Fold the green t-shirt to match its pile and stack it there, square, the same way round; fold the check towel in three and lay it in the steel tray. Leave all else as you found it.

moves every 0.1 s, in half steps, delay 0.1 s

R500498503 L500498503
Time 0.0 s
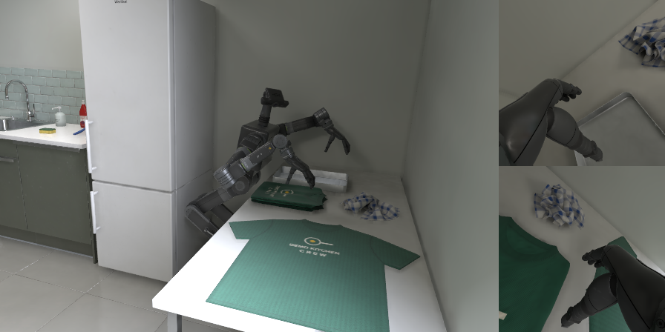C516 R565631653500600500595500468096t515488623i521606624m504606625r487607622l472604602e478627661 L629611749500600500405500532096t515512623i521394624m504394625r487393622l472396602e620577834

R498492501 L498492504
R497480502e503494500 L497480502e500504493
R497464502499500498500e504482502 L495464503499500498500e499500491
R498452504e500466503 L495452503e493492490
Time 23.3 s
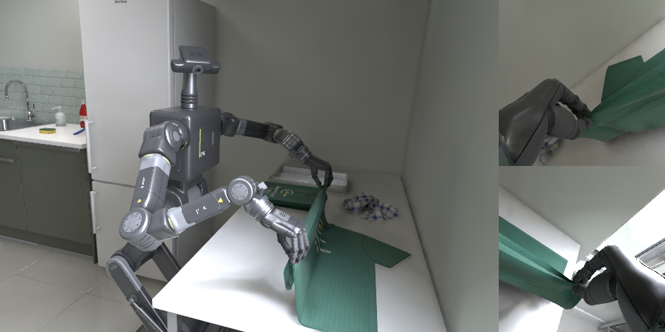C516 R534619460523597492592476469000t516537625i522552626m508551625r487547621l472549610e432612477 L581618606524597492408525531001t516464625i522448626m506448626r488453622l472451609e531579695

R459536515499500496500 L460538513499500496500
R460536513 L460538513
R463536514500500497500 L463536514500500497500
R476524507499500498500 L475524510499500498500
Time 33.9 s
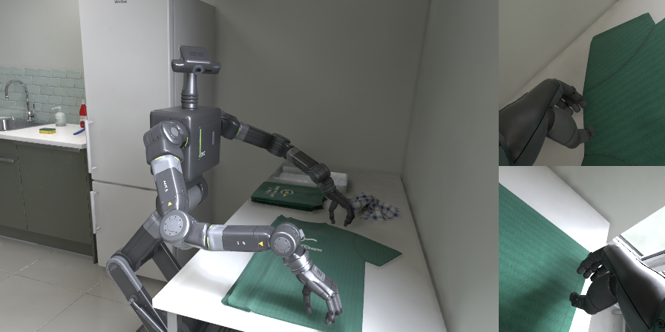C516 R553655454499600500595501468035t515522624i521572625m504571625r488572622l472574609e456614485 L602654601500600500405500532034t515478624i521429625m504428625r488428621l472426609e538590676

R504532499 L504534499
R500520500 L503518500
hold
L498504501
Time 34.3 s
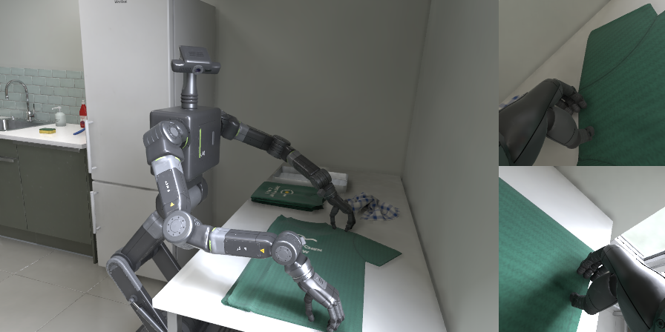C516 R554660454500600499595500468034t515522624i521571625m504571625r488572622l472574609e458615487 L603660600500600500405500532034t515478624i521429625m504428625r488428621l472426609e538592673

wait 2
Rt500502500i500498500m500499500r500497500l500497500 Lt500498500i500501500m500502500r500502500l500501500
Rt500504500i500495500m500496500r500494500l500494500 Lt500496500i500504500m500505500r500504500l500504500
Lr500504500
Rt500504500i500495500m500496500r500494500l500495500 Lt500496500i500504500m500505500r500504500l500505500
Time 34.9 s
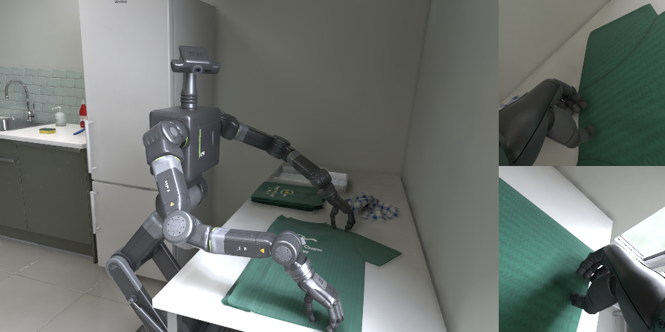C516 R554660454500600499595500468032t515523624i521570625m504570625r488569622l472572609e458615487 L603660600500600500405501532032t515477624i521430625m504430625r488430621l472427609e538592673

Rt500504500i500495500m500496500r500494500l500495500 Lt500496500i500504500m500505500r500504500l500505500
Rt500504500i500495500m500496500r500494500l500495500 Lt500496500i500504500m500505500r500504500l500505500
Rt500504500i500495500m500496500r500494500l501495500 Lt500496500i500504500m500505500r500504500l500506500
Rt500505500i500495500m500496500r500494500l501495500 Lt500496500i500504500m500505500r500504500l500506500
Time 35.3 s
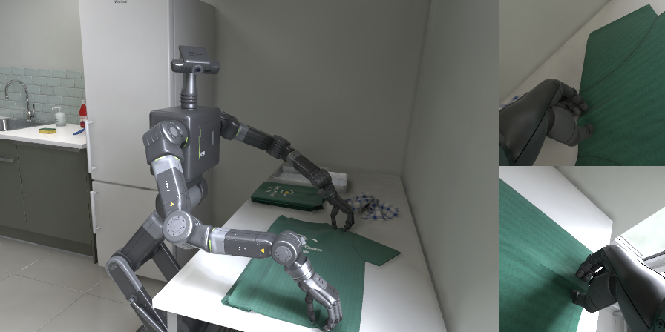C516 R554660454500600499595500468023t515526624i521564626m504564625r488561622l472565609e458615487 L603660600500600500405501532023t515474624i521435625m504436625r488435621l472433609e538592673

Rt500505500i500494500m500496501r500494500l500495500 Lt500495500i500504500m500505500r500504500l500506500
Rt500505500i500494500m500496501r500494499l500495500 Lt500495500i500504500m500506500r500504500l500506500
Rt500506500i500494500m500495500r500494499l500495500 Lt500495500i500504500m500506500r500504500l500506500
R497508502501500502500t500506500i500493500m500495500r500495500l500495500 Lt500495500i500504500m500506500r500504500l500506500
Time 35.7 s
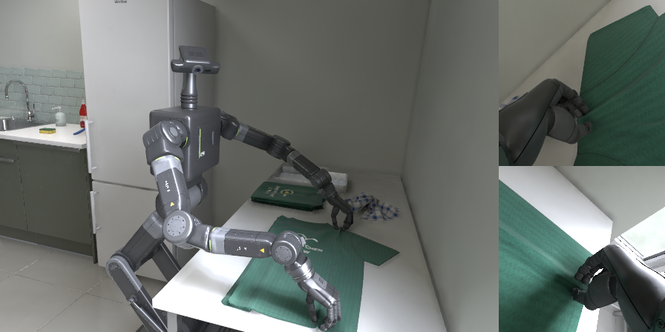C516 R555660454500600499595500468013t515530625i521557626m504559626r488553622l472558609e458615487 L603660600500600500405500532012t515469624i521441625m504443626r488441621l472442610e538592673

Rt500507500i500493500m500495500r500496500l500495500 Lt500494500i500504500m500506500r500504500l501506500
Rt500508499i500492498m500495500r500496500l500495500 Lt500494499i500504500m500506499r500504500l501506500
Rt500508499i500493498m500495500l500495500 Lt500493499i500504500m500506499r500504500
Rt501503499m500495500 Lt500493499i500504500r500505500
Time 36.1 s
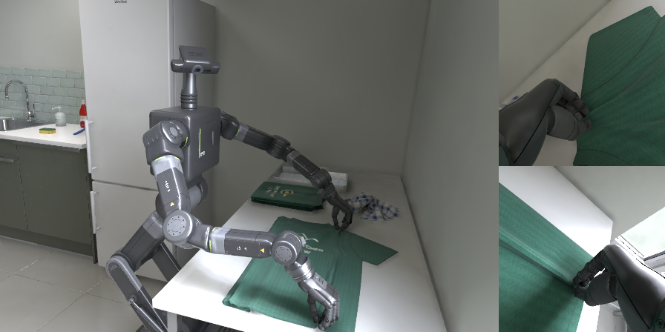C516 R554660454500600500595500468002t514534625i521550625m504553626r488548622l472552609e458615487 L603660600500600500405500532002t515465625i521446625m504449626r488445621l473449610e539592673

Ri500499500m500494500 Lt500498500i500505500r500505500
Rt502518495i499491497m500496498 Li500506499m500502499r500505500
Rt504533486i498484492m501494495 L497506502t500496499r500504500
Rt506544477i497477488m501491493 Lt502481494i499508497m501506497
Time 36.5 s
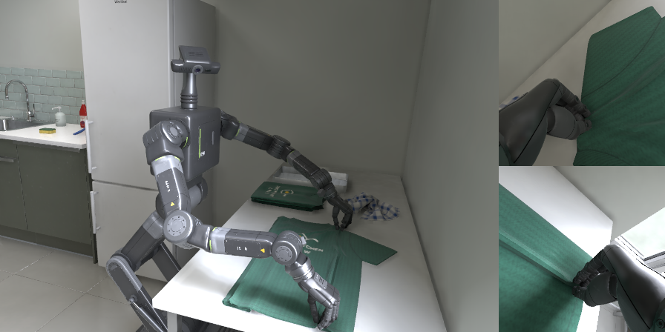C516 R555660454500600500595500468000t514535625i521550625m504550626r488547621l472549609e458615487 L604660600500600500405501532001t515466625i521449626m504450626r488451622l473451610e538592673

R496508501 Lt504467486i499515493m501510495
Lt506456477i498521489m502513493
Lt507457476i500522488
Lt507458477
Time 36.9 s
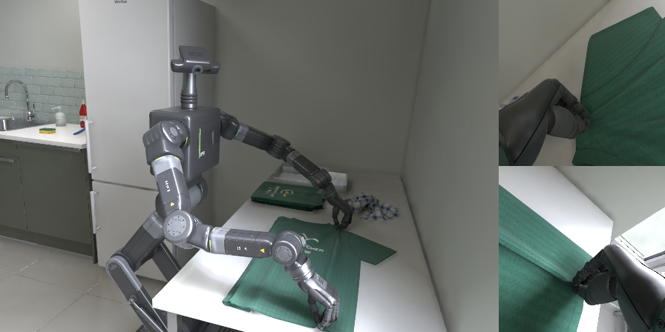C516 R555660454500600500595500468000t514537625i522550626m502551625r488547622l472549609e458615487 L603660600500600500405501532000t514463625i518448626m502452626r488453622l473451610e538592673

Li499524488
hold
Lm503510494
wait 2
R496506501 L497504502t504460477i497526487
R491498501 L492496503m502511494
